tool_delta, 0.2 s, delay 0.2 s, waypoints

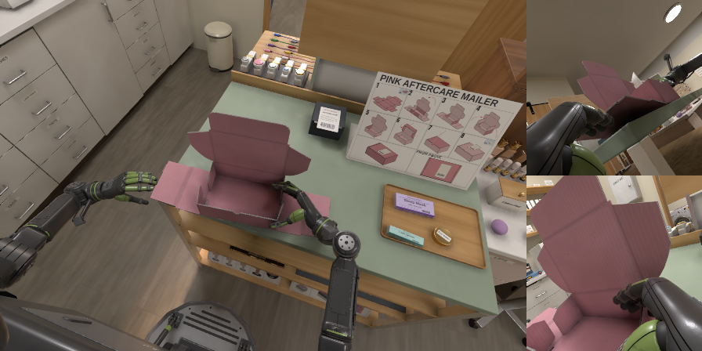R 67 657 336, -90 39 17, 7 -25 97, 96, tips 15 -14 122, 21 100 125, 7 99 125, -5 99 120, -27 101 104. L -338 761 412, 87 48 7, -48 88 -4, 96, tips 15 12 123, 21 -106 124, 4 -106 126, -13 -106 122, -28 -104 102. Base. Camera 1580, 5 83 55, 100 -5 0

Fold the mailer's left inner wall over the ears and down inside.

R491495506501502507500t500501500i500500500m498499500r492496501l500495502 L502477521499500500500t500500500i500500500m500500500r500500500l500500500 B500500499
